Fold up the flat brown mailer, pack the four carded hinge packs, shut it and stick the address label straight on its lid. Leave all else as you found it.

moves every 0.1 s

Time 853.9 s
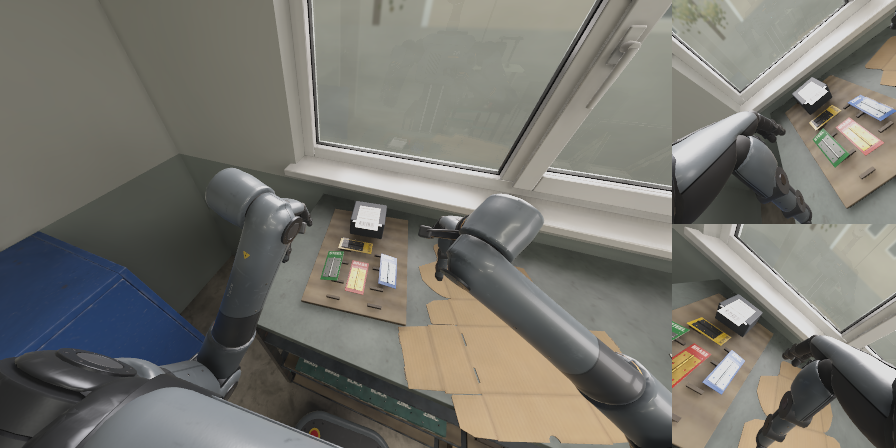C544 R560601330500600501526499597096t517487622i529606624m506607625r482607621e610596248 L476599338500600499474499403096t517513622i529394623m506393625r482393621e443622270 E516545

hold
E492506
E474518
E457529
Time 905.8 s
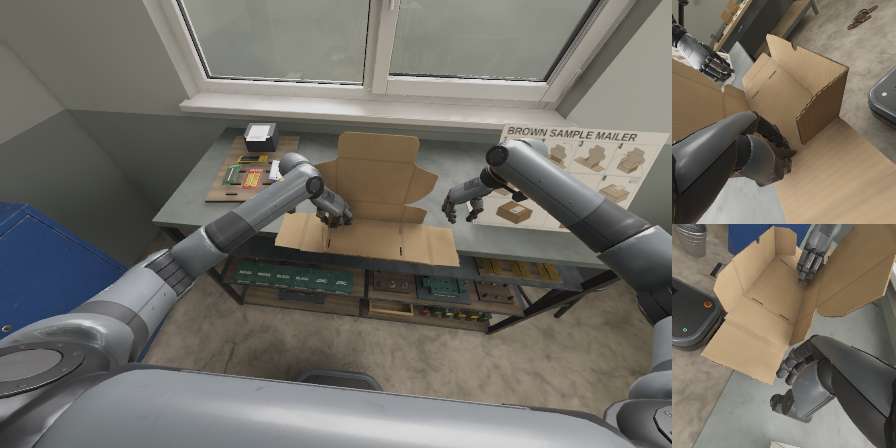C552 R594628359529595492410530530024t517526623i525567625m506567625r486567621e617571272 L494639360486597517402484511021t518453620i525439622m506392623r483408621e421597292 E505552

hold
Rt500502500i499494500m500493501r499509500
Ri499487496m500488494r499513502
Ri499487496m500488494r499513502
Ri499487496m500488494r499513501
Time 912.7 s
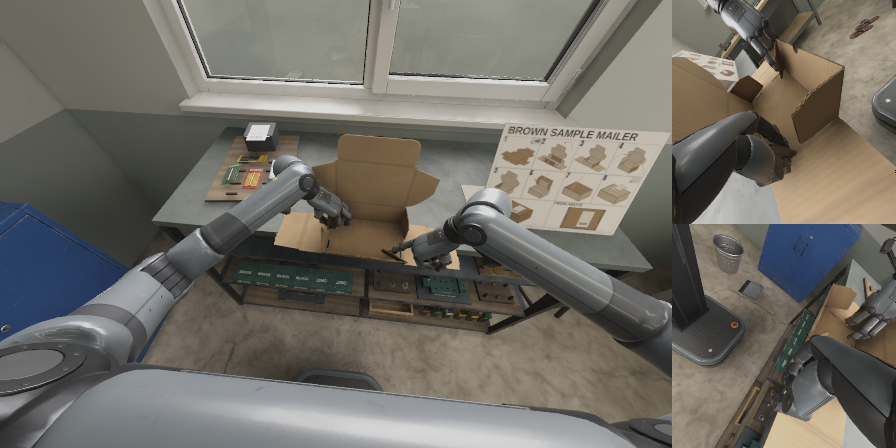C552 R563633319531595496406531514000t517528623i523533584m506534583r478645596e623580249 L494639360492599515401490513021t518452619i525438622m506392624r483408621e420597291 E505552

R525495502r500503495
R541492498500501500500r500502496
R545495485500506500500r500499502
R540500473500511501500r500497505
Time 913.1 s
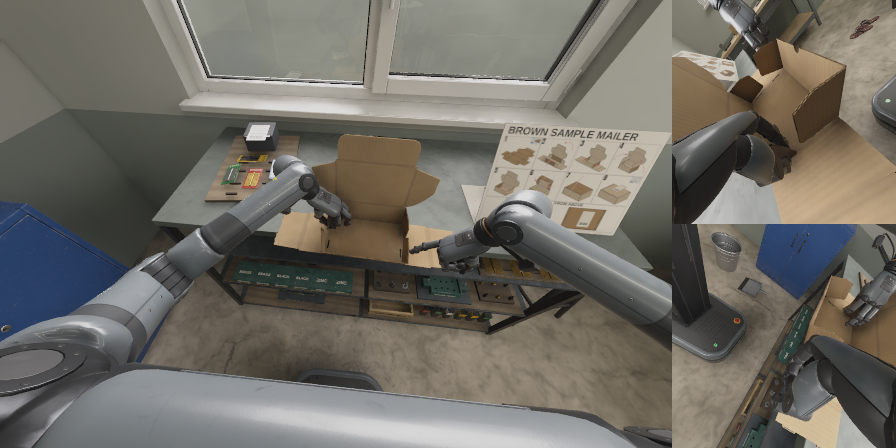C552 R579631315530595495407530520000t517528623i523533584m506534583r478648592e627572240 L494639360492599515401490513021t518452619i525438622m506392624r483408621e419597290 E505552

R530501471501515503500e510457457
R520501473502517504500r500497503e505459459
R510507476505517508500e497485453
R500519477509516515500e488515441
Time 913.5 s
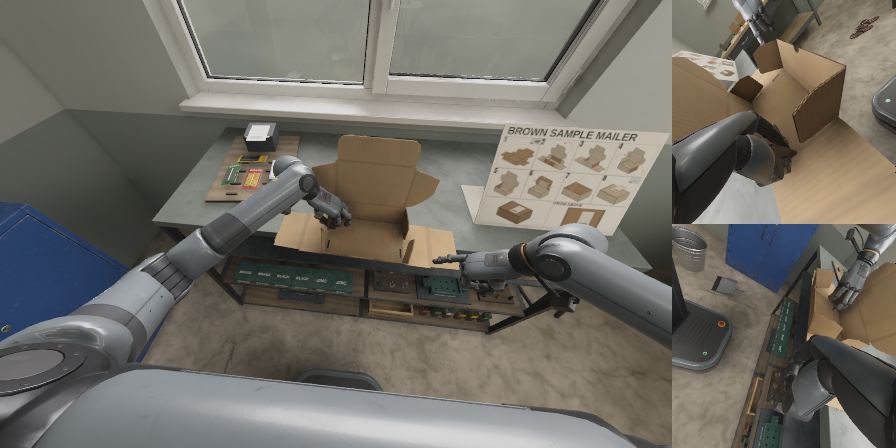C552 R586633304518598495412519543000t517528623i523533584m506534583r478644597e630558221 L494640360492599515401490513021t518452619i525438622m506392624r483408621e420597290 E505552

R496529477513517520500
R494533477515517522500
R493533477515516521500
R492533477515516521500
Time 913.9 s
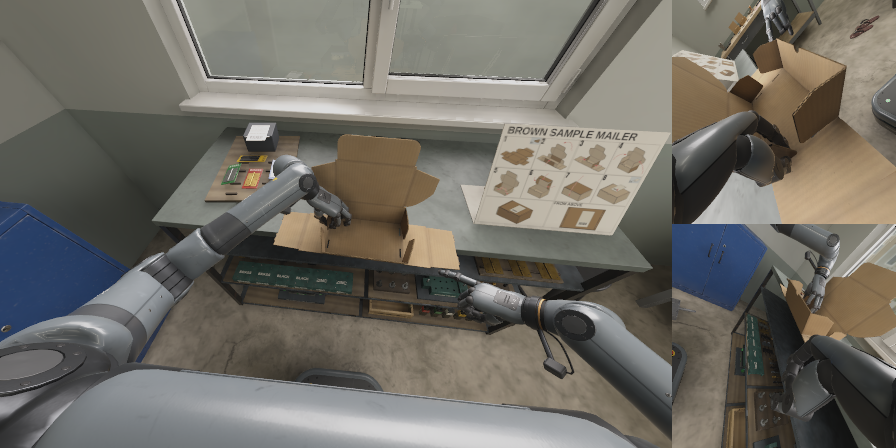C552 R583647294487598516425480563000t517528623i523533584m506534583r478644596e617572194 L494639360492599515401490513021t518452619i525438622m506392624r483408621e419597291 E505552

R493527482512513517500
R496515492506507509500
hold
hold
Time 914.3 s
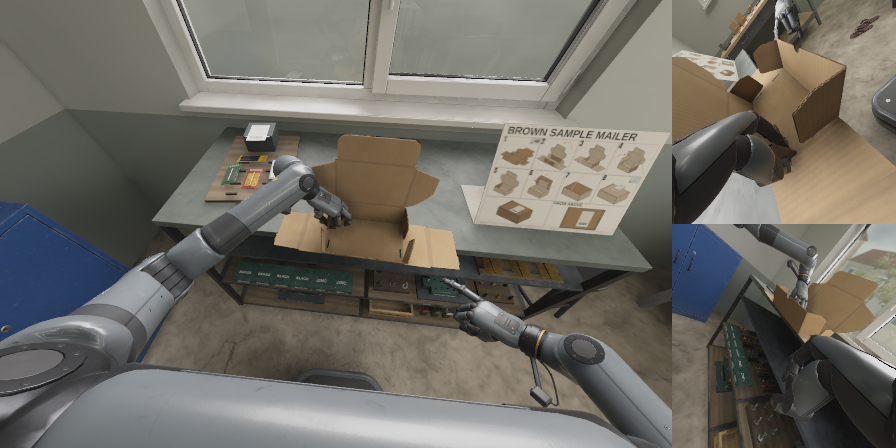C552 R581652291477594526435465568000t517528623i523533584m506534583r478644596e607579184 L494639360492599515401490513021t518452619i525438622m506392624r483408621e420597291 E505552

hold
Rt500485500i500501505m500504509
Rt501473501i500505509
Rt502472501m500505509
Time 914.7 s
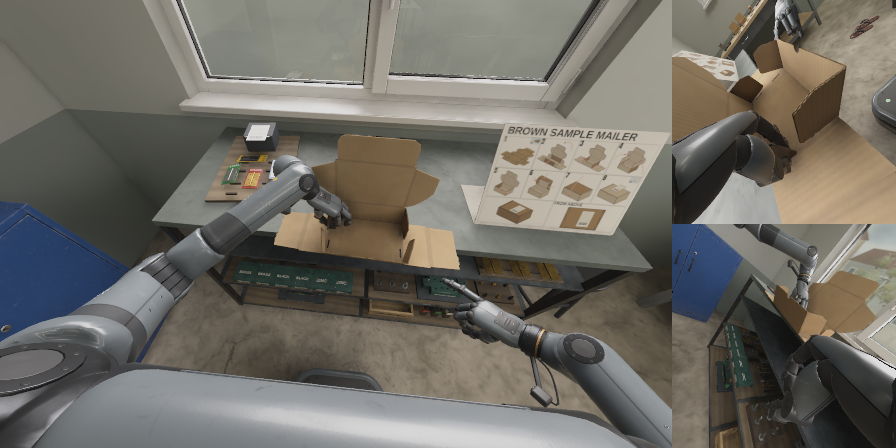C552 R581652291477594526435466568009t517511625i523535590m506537591r478644596e607579184 L494639360492599515401490513021t518452619i525438622m506392624r483408621e420597291 E505552

Rt503474499i500506509m500506509
Rt502478496i500507508m500506509
Rt500479494i500507508m500507508
Rt499481493i501508508m500508508
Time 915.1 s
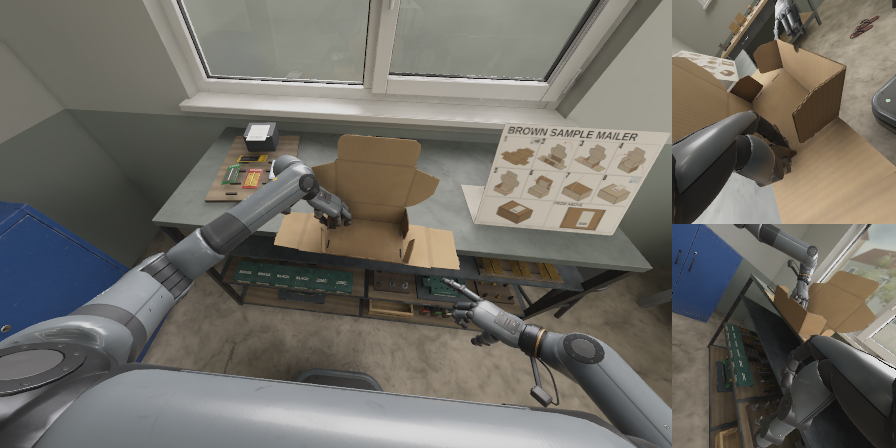C552 R581652291477594525435466568040t519486622i524542599m506543600r478644596e607579184 L494639360492599515401490513021t518452619i525438622m506392624r483408621e420597291 E505552

Ri501508507m500508508
Ri501509507m500509508
Ri501509506m500509507
Ri501510506m500510507
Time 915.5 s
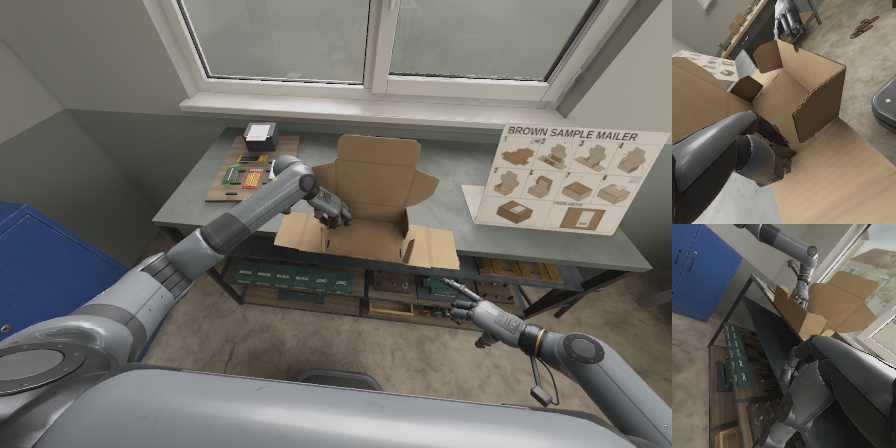C552 R581652291477594525435466568062t518477618i525554608m506555610r478644596e607579184 L494639360492599515401490513021t518452619i525438622m506392624r483408621e420597291 E505552

Ri501510505m500510506
R499503502i501510505m500511506
R496514510i501510504m500511505
R493525519i501508504m500512505 L497512499499500506500
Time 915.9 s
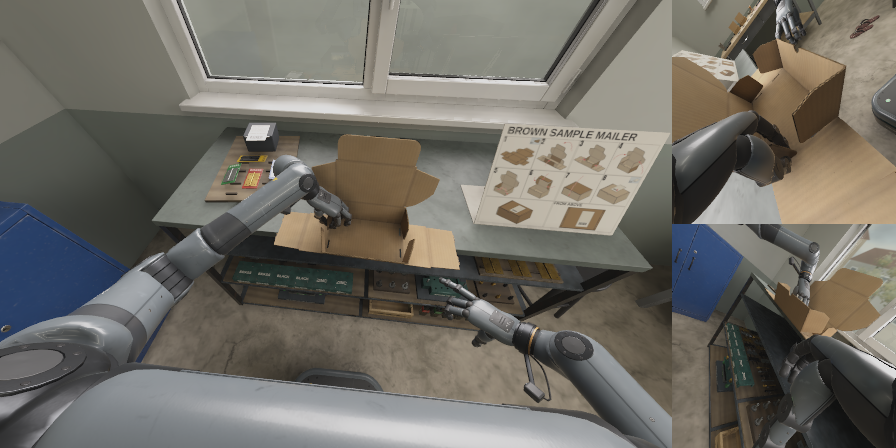C552 R580656294477594525435466568075t518476617i526566614m506568618r478644596e607581186 L494639360492599515401490513021t518452619i525438622m506392624r483408621e420597291 E505552

R491524524i500506503m500512504
R491516526i500504503m500512503 L497512499498501506500
R491508527i500504503m500513503 L496512499498501506500
R491502527i500504502m500513502
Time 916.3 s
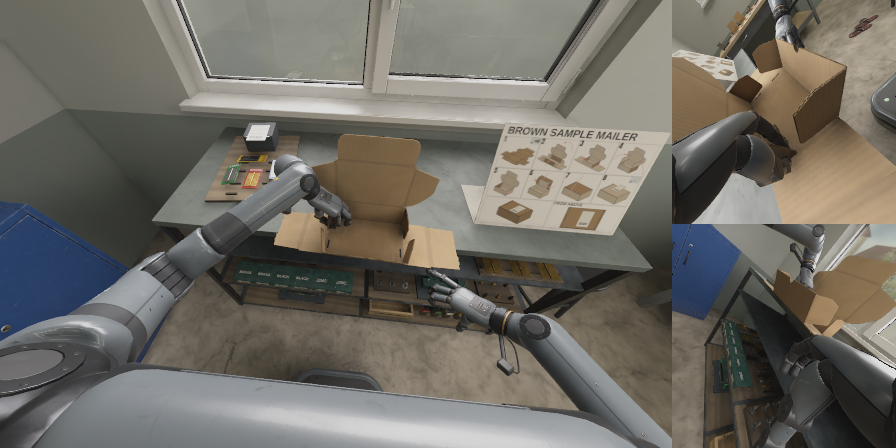C552 R576662303477594525435466568085t518475617i526571618m506582622r478644596e609589196 L494639360491598515401489513021t518453619i525438622m506392624r483408621e420597291 E505552

R493496524500499500500i500504502m500513501
R496489520500497500500i500504502m500511501
R500480513499494499500m500508501r500499502
R503473508498492497500i500503502m500506501r500497504
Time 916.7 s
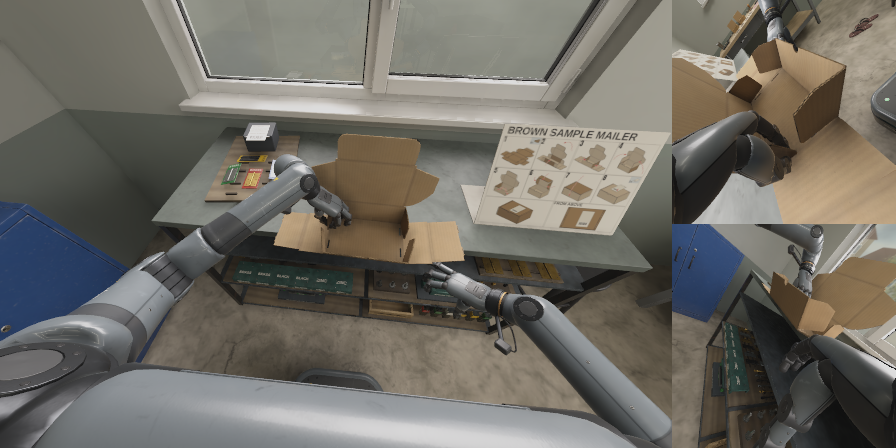C552 R574656311476594523430467564095t518475617i526576621m506597624r478643598e612590203 L494639360491598515401489513021t518453619i525438622m506392624r483408621e420597291 E505552

R501471510497491497500i500503502m500504501r500497505
R497472514497492497500i500503502r500500501e516488520
R493476519498494498500i500504501r500504496e513492523
R489480523i500504501r499505494
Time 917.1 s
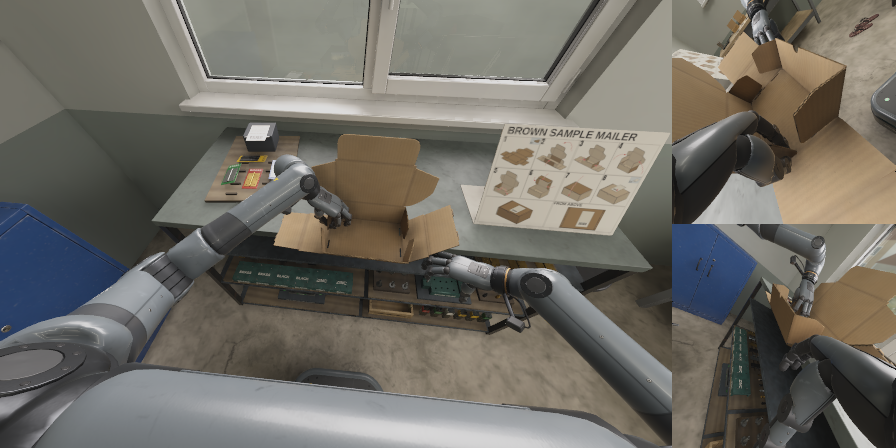C552 R573646315478596518423472558096t518475617i527580623m506600624r479640603e618586211 L494639360491598515401489513021t518453619i525438622m506392624r483408621e419597291 E505552

R486484526i500504501r500504495
R485487525501501502500i500503501r500504495
R486487522503503506500i500503501
R487486518503504509500i500503501r500504495
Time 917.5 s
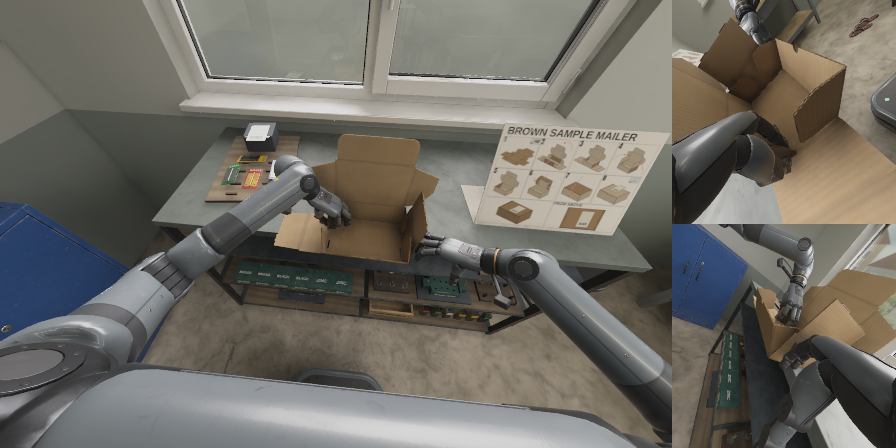C552 R567639326473594520426467559096t518475617i527585624m506600625r479640602e619589218 L494640360491598515401489513021t518453619i525438622m506392624r483408621e420597291 E505552

R490481513501505511500i500504501
R493475508500506512500i500504501r500504495
R493473504499506512500i500504500
R493474504498505512500i500504500
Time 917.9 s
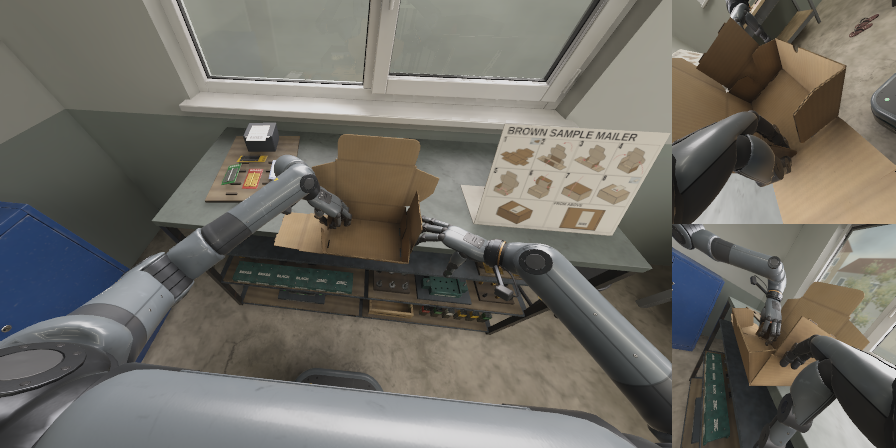C552 R563629329461589522437456564096t518475617i527590625m506600625r479640602e617591218 L494640360491598515401489513021t518453619i525438622m506392624r483408621e420597291 E505552

R493475504498506512500i500504500r500504495
R492478503499508511500r500504495
R489488499501514509500i500505500
R486498495504520507500i501505500r500504495
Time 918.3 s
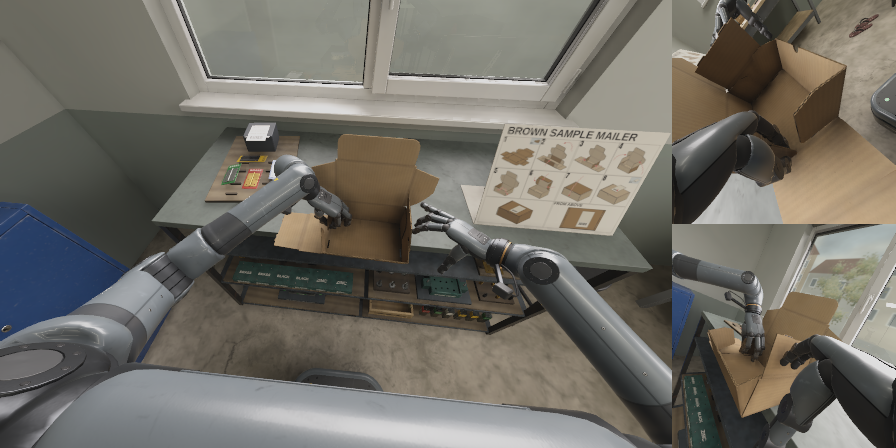C552 R559620329451582530458447574096t518475617i528592625m506600625r478642600e615592213 L494640360491598515401489513021t518453619i525438622m506392624r483408621e419597291 E505552

R483501492506523506500i501506499r500504495e461525459
R482500491506524506500i501506499e432544456
R482500492505524505500i501507499r500504495e409545460
R482501494505524504500i500504500r500504495e396535467
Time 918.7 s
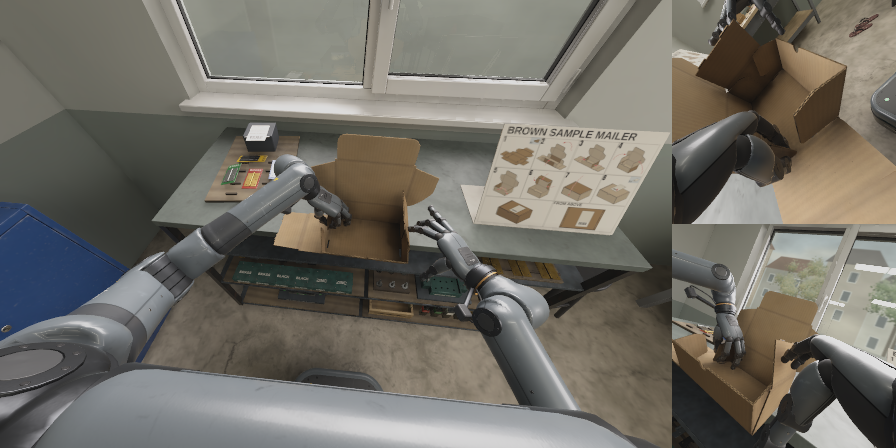C552 R553620326456575550486440579096t518474617i528598625m506600625r478644598e590606196 L493639360491598515401489513021t518453619i525438622m506392624r483408621e419597291 E505552

R480502501505524502500i500501500e390522481
R479502510504523500500i500500501e397511496
R482501520500512498500i500499501e442510515
R487503527496500497500e496516530
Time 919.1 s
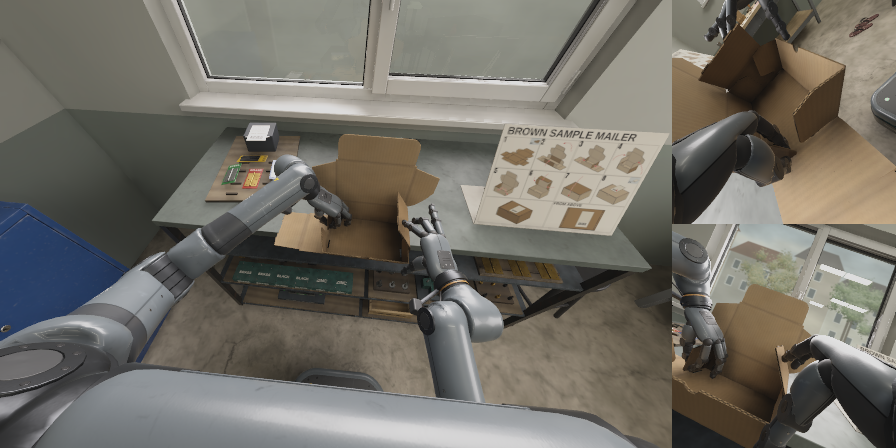C552 R547619330472572564510436576096t518474616i528600625m506600625r478647594e553613193 L494639360491598515401489513021t518452619i525438622m506391624r483408621e420597291 E505552

R491506531493493496500i500500499e532520538
R494509530492491494500i501506498e547516541
R494510524491494489500t499499499i501506498e538511537
R493510517489497484500t499498499i501505498e524508533
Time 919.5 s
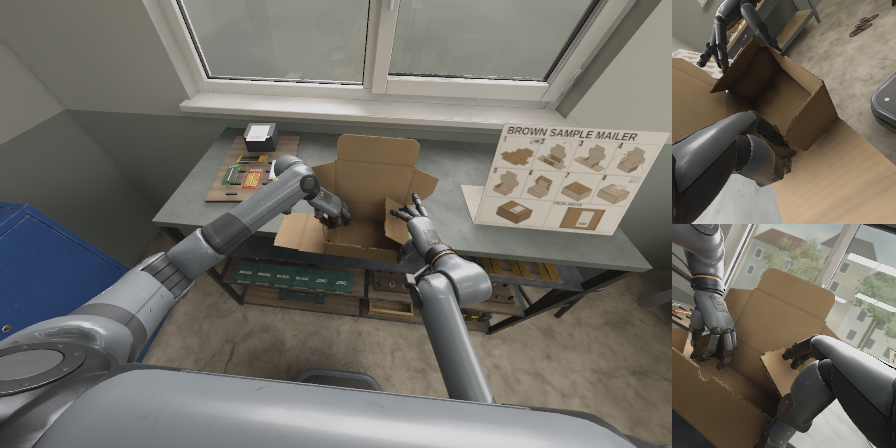C552 R543622340474580553497444583096t518474616i529605624m506600625r478647594e567619209 L493639360491598515401489513021t518453619i525438622m506393624r483408621e419597291 E505552

R492511511488500480500i500503498e514506531
R494511508488502478500t500502501i500500499e505506530
R497510506489502477500i499495501e500505528
R500508504489500478500t500500499i499494502e501504527
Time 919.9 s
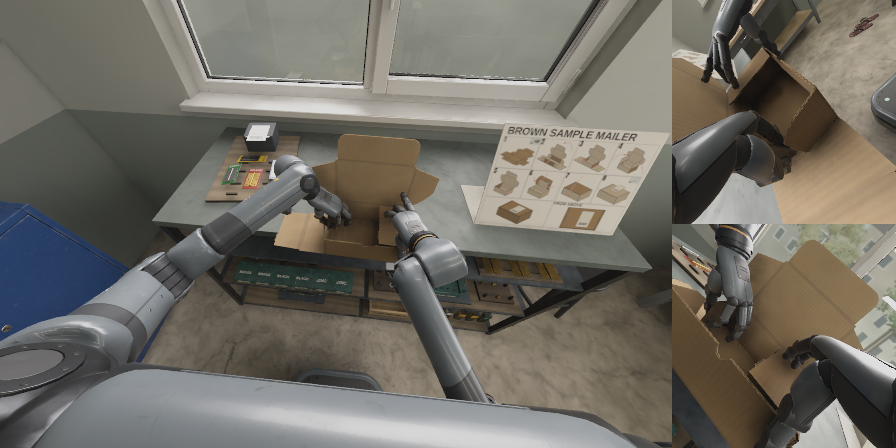C552 R542626342505592538482463591096t518475617i529604623m506601624r478647594e570622221 L494639360491598515401489513021t518453619i525438622m506392624r483408621e420597291 E505552

R504506502490494481500
R507504499491487486500
R509502497491482491500t500499501i500499501
R510500496490478494500i500498501m500498501
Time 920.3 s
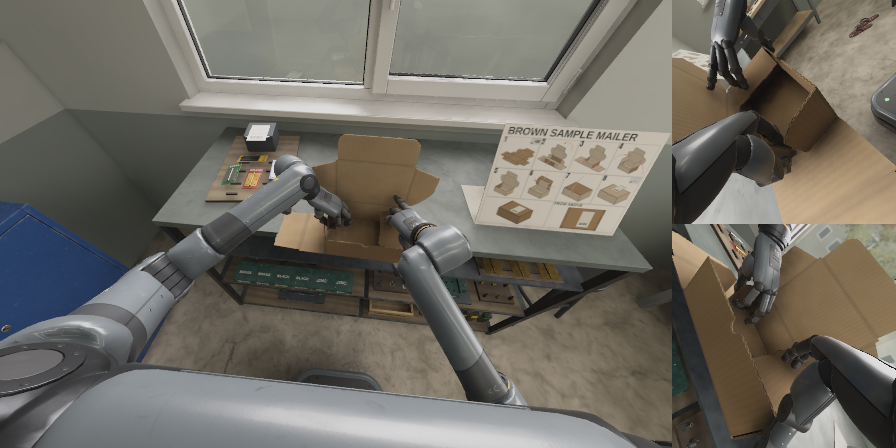C552 R545627341517594530462478590096t518476617i529601624m506602624r478647594e579620230 L494639360491598515401489513021t518453619i525438622m506392624r483408621e420597291 E505552

R509499496490477496500m500496501
R509499497491477496500i500497501m500494501
R508501502491476498500t499498499m500493501
R508503508491476500500m500493500
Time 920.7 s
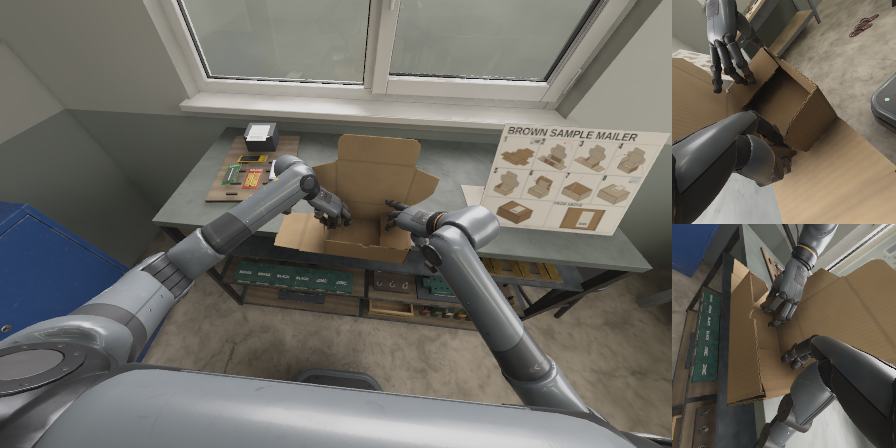C552 R549627340513596523429493570096t518476617i528599625m506599625r478647594e593614237 L494639360491598515401489513021t518453619i525438622m506392624r483408621e420597291 E505552

R508504512491476500500m500494500
R508505513491477501500i500501500m500497500
R506506515490477502500m500501500
R505507517489477502500m500506500e503486538
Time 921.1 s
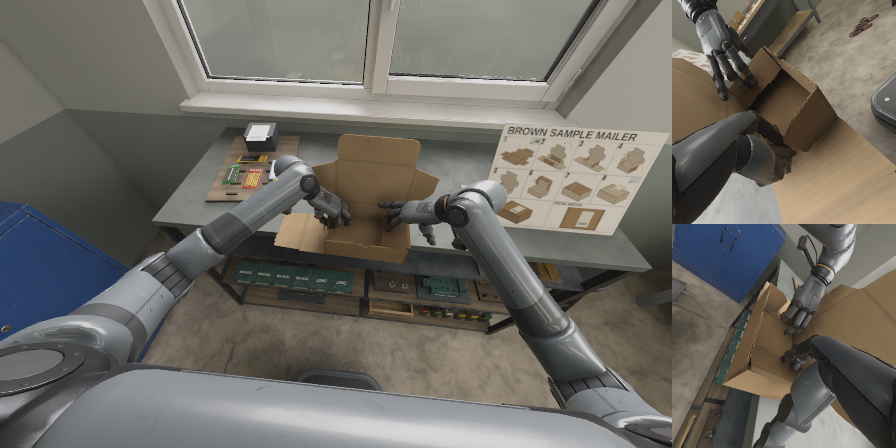C552 R552628345506599514409499541096t518476617i528600625m506598624r478647594e601607250 L494639360491598515401489513021t518453619i525438622m506392624r483408621e420597291 E505552

R505507518489478503500i500501499m500509499
R504509518489479503500m500509499
R504514514492485502500i500503499m500506500
R504519509496492501500i500499500m500499501
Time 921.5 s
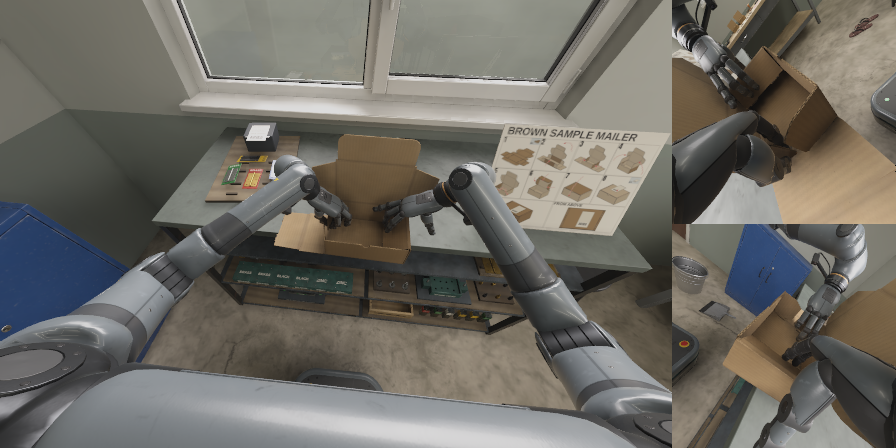C552 R553631350500600502401500517096t518476617i529603624m506607624r478647594e599602265 L494640360491598515401489513021t518453619i525438622m506392624r483408621e420597291 E505552

R503516504498497500500i500496501m500495501
Ri499492502m500494501
Ri499491502m500496500
Ri499491502
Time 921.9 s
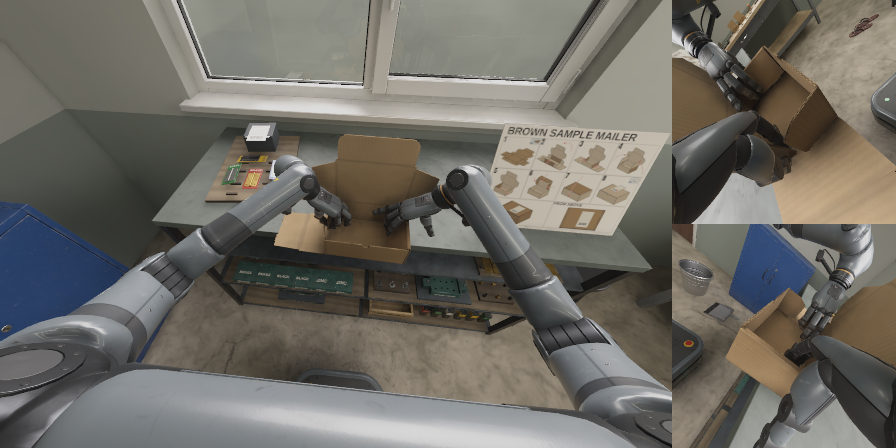C552 R554635351500600500401500514096t518476617i528599625m506601625r478647594e599602266 L494640360491598515401489513021t518453619i525438622m506392624r483408621e420597291 E505552

hold
Ri500495501
Ri500499501
Rt500505502i500499500m500493500r500496505
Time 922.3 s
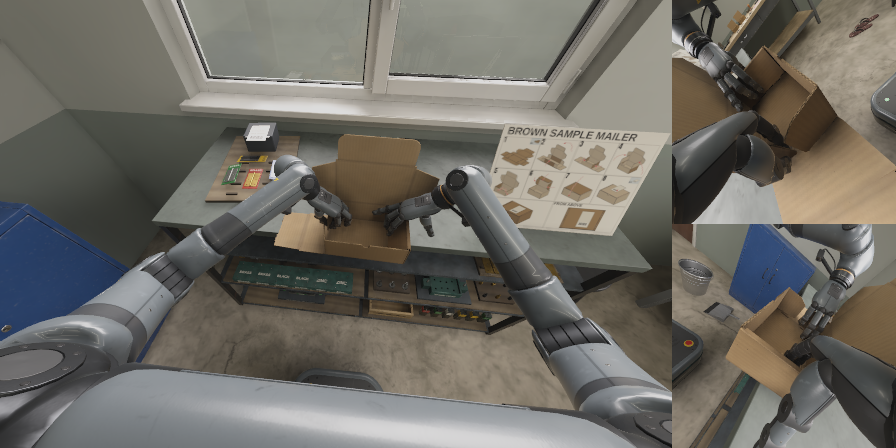C552 R554635351500600501401500514096t518475617i528598626m506601625r478647594e599602266 L494640360491598515401489513021t518453619i525438622m506392624r483408621e420597291 E505552

Rt499516506i500500499m500486500r501490511
Rt497519506i500501499m500489501r501490511
Rt496523506m500502500r501490510
Rt496528505i499492501r501489509
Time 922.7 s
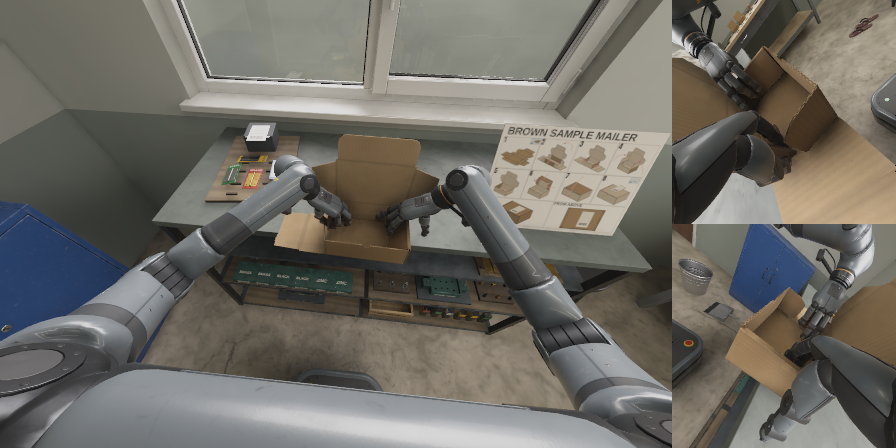C552 R554635351500600501401500514084t514497624i528598625m506595625r479633609e599602266 L494640360491598515401489513021t518453619i525438622m506392624r483408621e420597291 E505552

Rt499530503i499486501r501488509
Rt502531501i499486502m500489500r501488508
Rt505532497i499486501m500487500r501487507
Rt506532493i499486500m500493503r501487507
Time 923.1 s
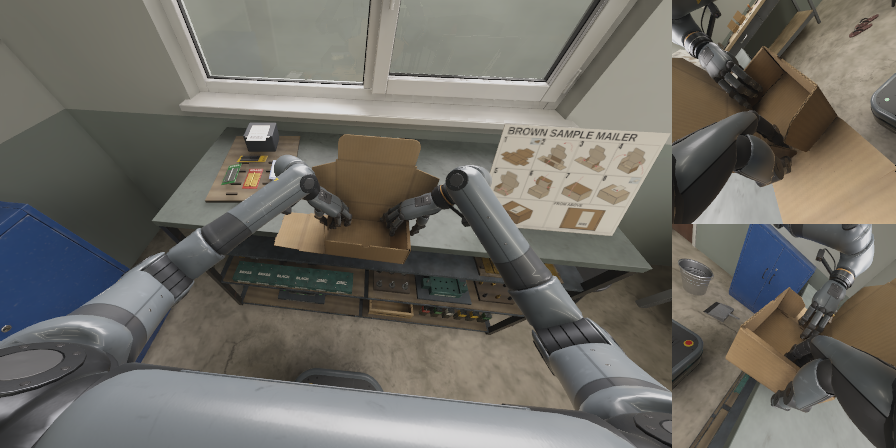C552 R553635351500600501401500514036t516534625i527587626m506588625r481618619e599602266 L494640360491598515401489513021t518453619i525438622m506392624r483408621e420597291 E505552

Rt505527491i499486500m500487498r501487506
Rt504519491i499486499m500487498r501486505
Rt504520489i499486499m500487498r501486505
Rt505524486m500487497r501486504
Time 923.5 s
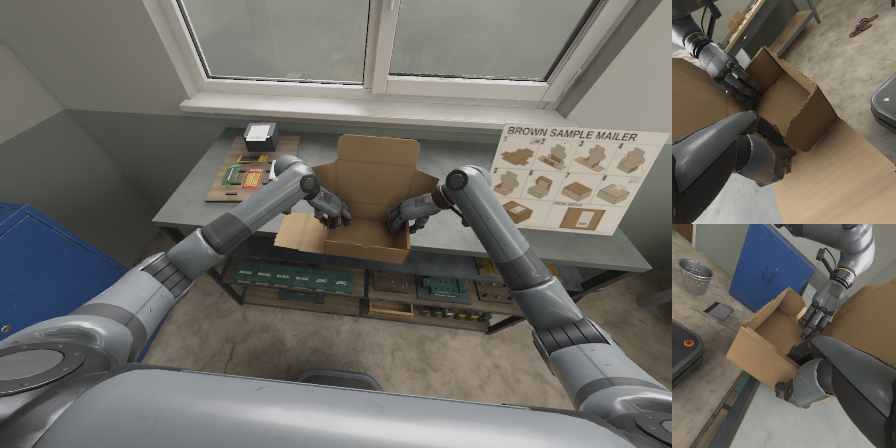C552 R554635351500600500401500514020t519545622i527581626m506582625r483601626e598602266 L494640360491598515401489513021t518453619i525438622m506392624r483408621e420597291 E505552

Rt506528484m500487497r501486503
Rr501485502
R500499502t505527484r501485501
R499498502r501485500
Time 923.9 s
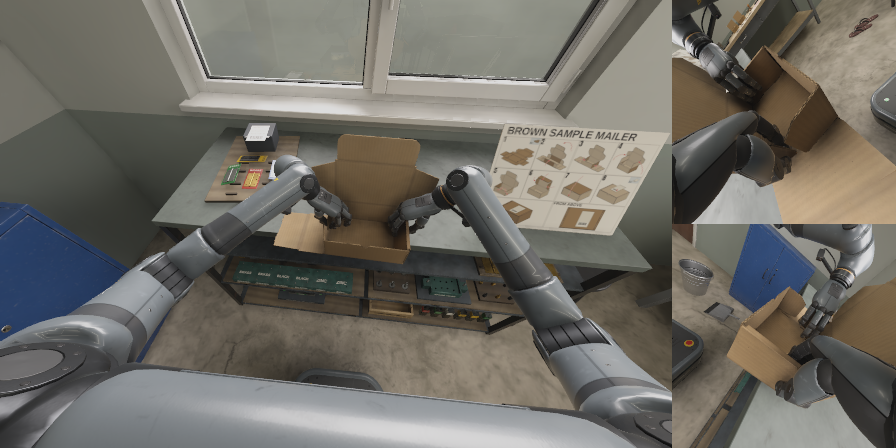C552 R554635351500600500401500514017t519547621i527580626m506580624r484583629e598602266 L494640360491598515401489513021t518453619i525438622m506393624r483408621e419597291 E505552

hold
hold
Rt506525485r501486498
Ri499492499m500492498r501486498
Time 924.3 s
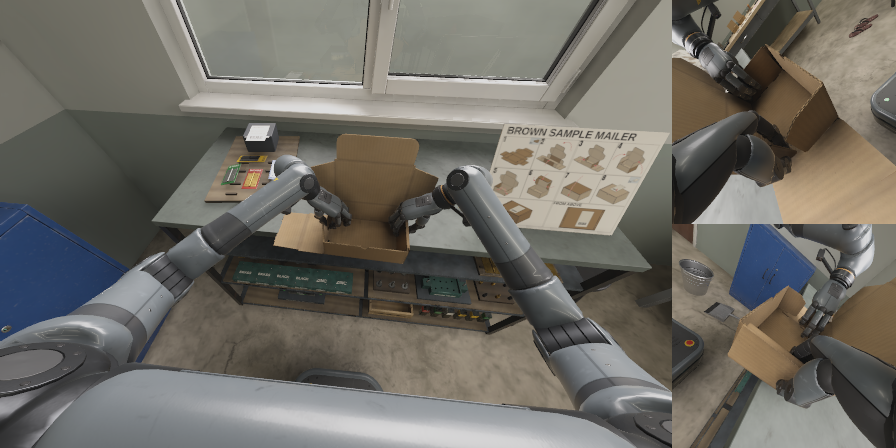C552 R554635351500600500401500514011t519548620i526576626m506576624r485577628e598602266 L493639360491598515401489513020t518453619i525438622m506393624r483408621e419597291 E505552

Rr501486498
Ri500494499r501486497
Rt503521487i499493499m500493498r501486497
Rt502517488i499492500m500493502r500496499
Rt502517487i499494501m500494502r501486497
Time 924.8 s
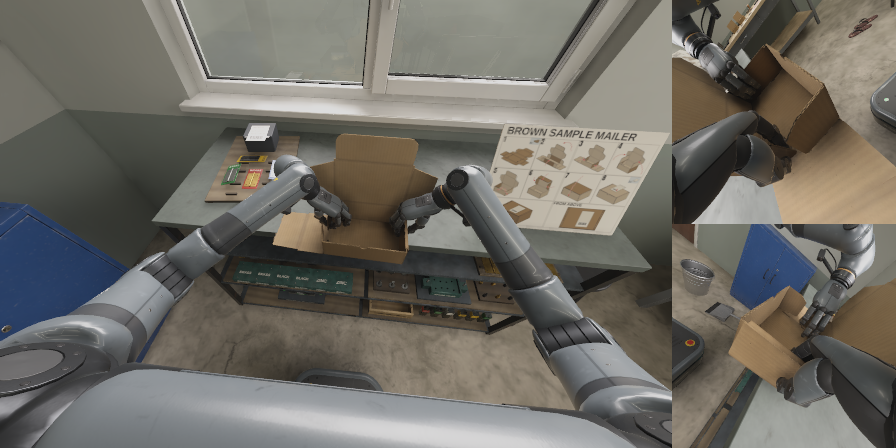C552 R554635351500600500401500514004t520551619i526572626m506572624r485571627e598602266 L493639360491598515401489513020t518453619i525438622m506394624r483408621e419597291 E505552

Rt502518487
hold
Ri500496499m500496499r501489497
Rt502520487i500497499
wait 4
R499503503
